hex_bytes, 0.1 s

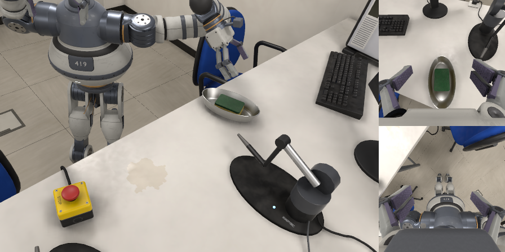R -302 397 765, 0 100 0, -100 0 3, 120. L 222 522 812, 63 70 -33, -45 -1 -89, 120. Camera 707, 8 70 71, 99 -11 0

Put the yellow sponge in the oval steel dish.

done
